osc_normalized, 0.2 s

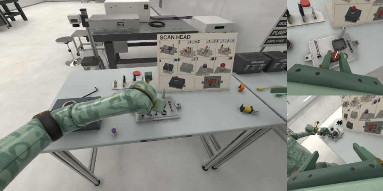R 491 -445 184, 22 93 -30, 87 -32 -36, 110. L 521 -13 76, 61 -22 -77, -33 -94 0, 25. Base. Camera 172 5 459, 72 5 -69, 7 -100 0

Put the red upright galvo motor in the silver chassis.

[0.000, 0.000, 0.000, 0.000, 0.000, 0.000, -1.00, 0.015, 0.005, -0.074, 0.000, 0.000, 0.000, 0.72, 0.000, 0.000, 0.000]
